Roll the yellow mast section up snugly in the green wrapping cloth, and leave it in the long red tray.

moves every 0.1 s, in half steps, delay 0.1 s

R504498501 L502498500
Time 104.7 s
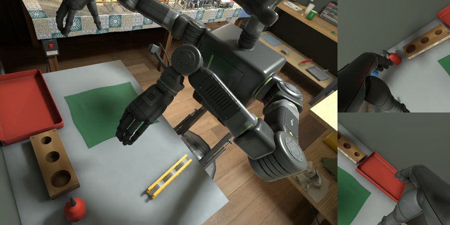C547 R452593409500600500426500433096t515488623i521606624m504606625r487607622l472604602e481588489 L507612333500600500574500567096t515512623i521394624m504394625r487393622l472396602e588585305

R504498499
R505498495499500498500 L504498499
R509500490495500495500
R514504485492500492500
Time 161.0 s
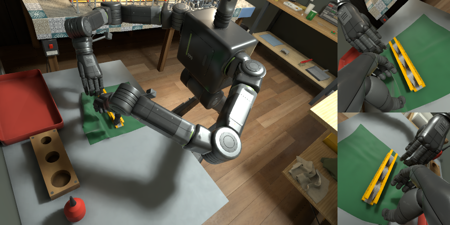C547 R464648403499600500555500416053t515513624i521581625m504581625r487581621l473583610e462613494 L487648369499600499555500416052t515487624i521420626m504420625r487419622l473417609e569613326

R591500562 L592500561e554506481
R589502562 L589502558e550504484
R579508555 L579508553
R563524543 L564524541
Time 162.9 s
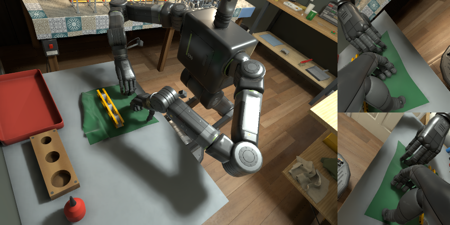C547 R493662422499600500555500416053t515513624i521581625m504581625r487581621l473583610e467619517 L515662388500600500555500416052t515487624i521420626m504420625r487419622l473417609e589620321

R506504501 L506502501
R514504503 L514502503
R521502507 L521504507
R529502509 L527504507
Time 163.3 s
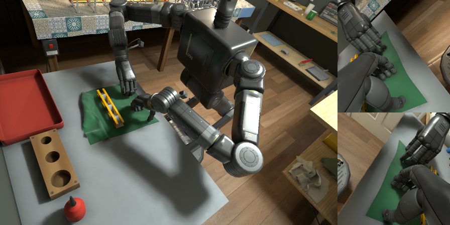C547 R494663423499600500555500416053t514513624i521580625m504581625r487581621l473583610e468619518 L516663388499600500555501416052t515487624i521420625m504420625r487419622l473417609e590621321

R532502510m500499500 L533502508
R534502511 L534502511
R534502511t502501500 L534504511t502500501
R534504513 L534504511
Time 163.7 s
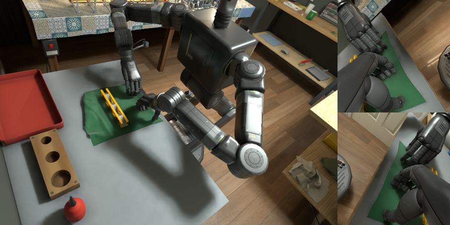C547 R500663424499600500555500416052t514513624i521580625m504580625r487581621l473583610e468620519 L523663390499600500555501417052t514486624i521420625m504419625r487419622l473417609e595621320

R532504512m500501501 L535504509
R530502512t503501500 L533504508t504502501
R529502509t503502500 L531504510t505502500
R525504508t503502500 L525504508t506503500
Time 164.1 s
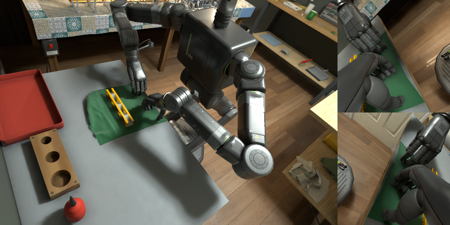C547 R505663426499600499554500416052t515513624i521580625m504579625r487581621l473583610e468620519 L528663392499600500555500416051t512485625i521420625m504419625r487419622l473417609e598620320

R519504507 L517504504m500501500
Rm500502500
L508504502t504503500
Rm500503500
R505502503
R505496503m500502501 L506496501
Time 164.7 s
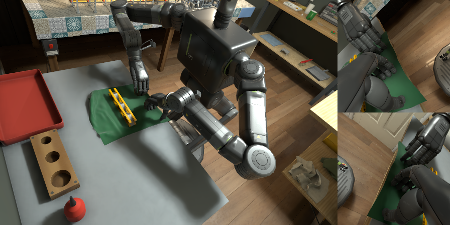C547 R507663427499600499555500416052t515514624i521580625m504580625r487581621l473583610e469621519 L530663392499600500555501416052t515486624i521419625m504420625r487419622l473417609e599620320

R502486500502498499500 L504486501501500496500
R488478491t501500500 L488478491
R470476480500500498500t499499500m500499499 L470476480t498499500
R457488473500500498500 L457488473t497498500m500499500
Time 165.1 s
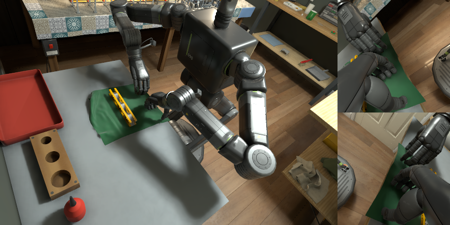C547 R506660426500600500555501417052t517514624i521581625m504582626r487581621l473583610e468620518 L529660392500600500555500416053t518488624i521420626m504420625r487419622l473417609e598619320

R456500470m500499500 L455500472
R468510479 L467510477498500500500
R486516490 L486516490
R498512500 L498512500
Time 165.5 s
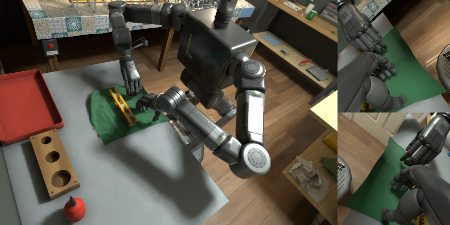C547 R498660420501600501555500417052t516514624i521581625m504581626r487581621l473583610e467620514 L521660386501600500555500416052t515487624i521420626m504419625r487419622l473417609e594619320

hold
hold
R500500500
hold
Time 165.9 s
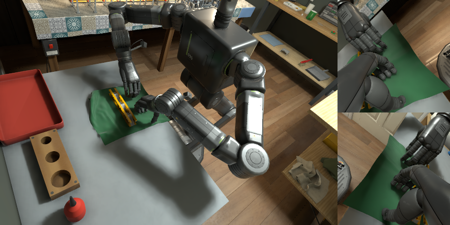C547 R497662420501600501555500417052t516514624i521581625m504581626r487581621l473583610e467621514 L520662386501600500555499416052t515487624i521420626m504419625r487419622l473417609e594620320

R502500500 L502500500
R502500500 L502502500
R502502500 L502504500
R502504500 L502504500
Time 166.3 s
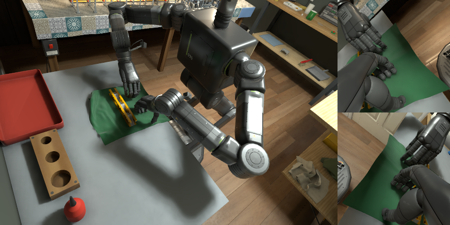C547 R497662420501600501555500417052t516514624i521581625m504581626r487581621l473583610e467621514 L520662386501600500555499416052t515487624i521420626m504419625r487419622l473417609e594620320

R507504504 L508504502
R515504506 L516504504
R525504508t499500500m501500500 L525504506
R531502510 L531504510m500501500
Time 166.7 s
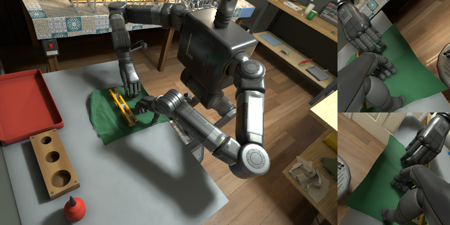C547 R499663420500600500555500417052t514513624i521580625m503580625r487581621l473583610e467621514 L521663386500600500555500417052t515486624i521420625m504419625r487419622l473417609e596620320

R536502513 L534502511
R536502511t502500500 L538502512m501501500
R534502511m501502500 L536502511t501501500
R532502510t503501500 L532502510
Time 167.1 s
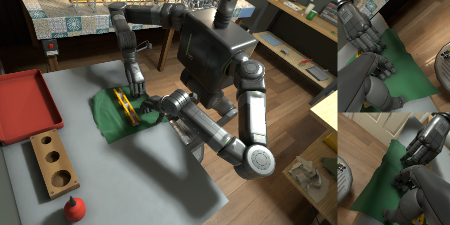C547 R504663422500600500555500417052t513513624i521580625m504579625r487581621l473583610e467622515 L527663388500600500555500417052t514486624i521419625m504419625r487419622l473417609e599620320

R529502509 L529502507
R527502509t503501501 L527502507m500501501
R519502507m500501501 L519504505t502500501
hold
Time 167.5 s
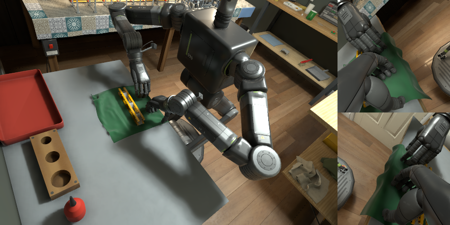C547 R510663424500600500555500417053t514513624i521580625m505581625r487581621l473583610e468623515 L532662389500600500555500417053t514487624i521419625m504419625r487419622l473417609e604620320

R506502501t504502500
Lt502500500
Ri499500500 Lm501501500
Rt503502500 L506504501
hold
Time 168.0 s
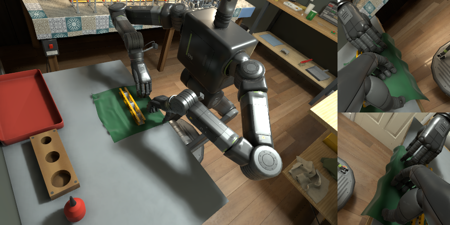C547 R510662424500600500555500417052t516513625i521580625m504580625r487581621l473583610e468623514 L533662389500600500555500417052t515487625i521420626m504420625r487419622l473417609e604620320

Rm500502501
Ri501500500 Lm501501500
Lt502500499
hold
Lm501501500
hold
R503496503 L506496501t499500501
R503484503t502502499 L506484501
R503464503t500501499m500502500 L503464503
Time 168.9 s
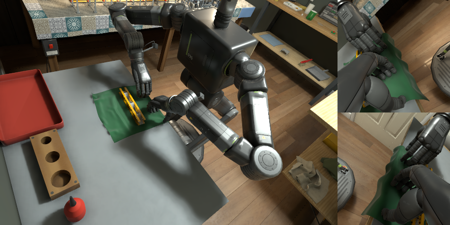C547 R510662424500600500555500417052t516514625i521580625m504581626r487581621l473583610e468623514 L533662390501600500555500417052t516487624i521420625m505420625r487419622l473417609e604620319

R502444500t498499500m500499499 L500442502m499500500
R487438493 L487438495m499499500
R469448486 L470448482
R443466471 L446466468
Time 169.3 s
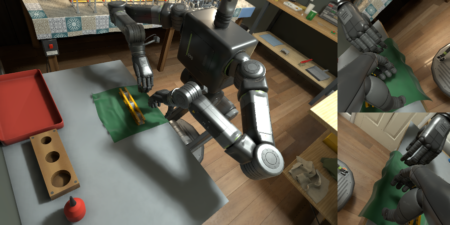C547 R509651423500600500555500417052t516514624i521580625m504581625r487581621l473583610e465617512 L531651389501600500555499416052t515487625i521420626m504420625r487419622l473417609e600615318

R422484459500502500500 L425484454500502498500
R407494452 L409494446e445498507
R403498451 L405498443e442498510
R403498451 L405498443500502502500e441500512
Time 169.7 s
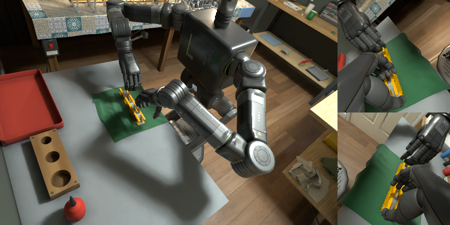C547 R491648414501600501555500416052t515514624i521580625m504581625r487581621l473583610e464616506 L515648378502600500554499416052t515487625i521420626m504420625r487419622l473417609e589614320

R403498451500502502500 L407498443e438500515
R409500454 L412500447e437498519
R420504459 L423504454e441498520
R441508471 L443508465
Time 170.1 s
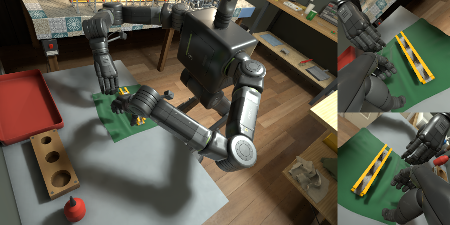C547 R473648405501600501554500416052t515514624i521580625m504581625r487581621l473583610e463616498 L497648368502600501553500415052t515487625i521420626m504420625r487419622l473417609e579614322

R467508483 L468510481
R487504495 L487504493
hold
R502500500
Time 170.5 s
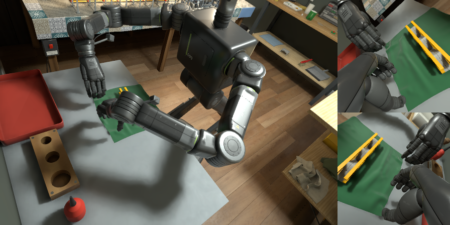C547 R464650400501600501554500416052t515514624i521580625m504581625r487581621l473583610e462616493 L488650363501600500553500415052t515487625i521420626m504420625r487419622l473417609e572615325

L502500500
hold
hold
R504500501 L501500502
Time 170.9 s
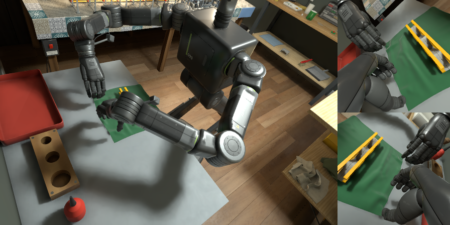C547 R464650400500600501554501416052t515514624i521580625m504581625r487581621l473583610e462616493 L488650362501600500553500415052t515487625i521420626m504420625r487419622l473417609e572615325

R504510499498502500500 L501510502500498500500
R505522495498504500500 L500522500500496500500
R508532492500504500500 L496534499500492502500
R511536490500504500500 L494538499500490502500
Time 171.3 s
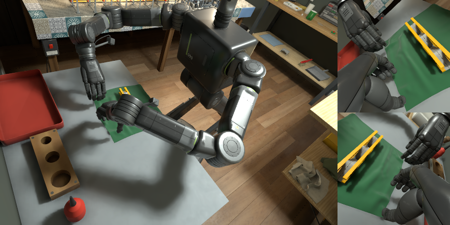C547 R465655399500600500552500415052t515514624i521580625m504581625r487581621l473583610e463619493 L488655362501600500556500417052t515487625i521420626m504420625r487419622l473417609e573617325

R508530492 L496534499500492502500
R505516495500502502500 L498526500500494502500
R504508499500502502500 L500516500
R504506501 L502508500
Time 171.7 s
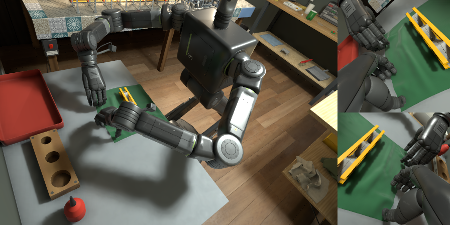C547 R466659398500600500551500414052t515514624i521580625m504581625r487581621l473583610e464621493 L487661362500600500560500420052t515487625i521420626m504420625r487419622l473417609e574620326

R501504502 L502504500
R500504502 L502504500
R500504500 L502504500
R502504500 L500504500
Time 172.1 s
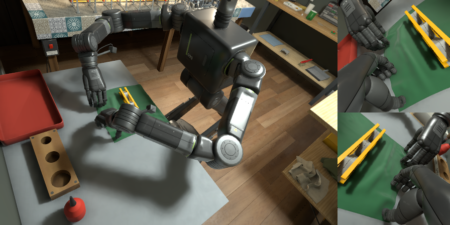C547 R466661398500600500551500414052t515514624i521580625m504581625r487581621l473583610e464622493 L487662362500600500560500420052t515487625i521420626m504420625r487419622l473417609e574621326

R502504500 L500506500
R502506500 L502508500
R500506500 L502506500
R500504500
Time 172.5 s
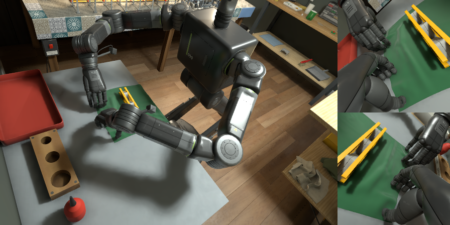C547 R466662398500600500551500414052t515514624i521580625m504581625r487581621l473583610e464622493 L487663362500600500560500420052t516487625i521420625m504420625r487419622l473417609e574621326

R500502500 Lt499499500i500499500
Lt499499500
Rt499500500 Lt499499499i499499500
hold
Lt498499499
Lm500500501
Rt498500500m500500501
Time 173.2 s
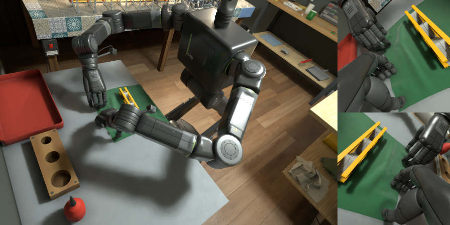C547 R466662398500600500551500414052t516513624i521580625m504580625r487581621l473583610e464623493 L487663362499600500560501420051t514487624i521420625m504420625r487419622l473417609e574621326

R500504500
hold
Lt500500501
Rm499500500 Li500499500m500499501
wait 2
Rt498503500i500497500m500497500r500497500l500498500 Lt500497500i501503500m500503500r500504500l500502500
R502504500t499505500i500495500m500495500r500495500l500497500 L501506502t500495500i501505500m500505500r500505500l500504500
R502504499r500495500l500497500 L500506502r500505500
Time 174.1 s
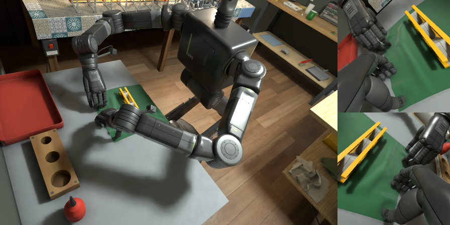C547 R466663398500600500551500414051t516513625i521579625m504580625r487579621l473582610e464623492 L487663362499600500560500420051t515486625i521421625m504420626r487421622l473419609e574621326

Ri500495500m500495500r500495500l500497500 L499506504i500505500m500505500r500506500l500504500
R502506499i500495500m500495500r500495500l500497500 Lt500499500i500505500m500506500r500506500l500504500
R503504497t500501500i500495500m500495500r500495500l500497500 L499506504i500505500r500506499
R503504497i500495500m500495500r500495500l500497500 L499506504i500505500m500503500r500506500l500504500
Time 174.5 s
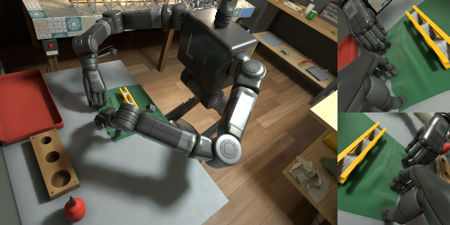C547 R467662397500600500551500414047t515513625i521574625m504577625r487574621l473578610e464623492 L486662363499600500560500420047t514487625i521426625m504423626r487428622l473423609e574621326

R503504497i500495500m500495500r500495500l500497500 L499506504i500505500m500500499r500506500l500504500
R502506499t500502500i500495500m500495500r500495500l500496500 Lt500498500i500505500m500499500r500505500l500504500
R502504499i500495500m500495500r500495500 L499506504i500506500r500506500l500504500
R502504499t500502500i500494500m500495500r500495500l500496500 Li499507500r500506500l500505500
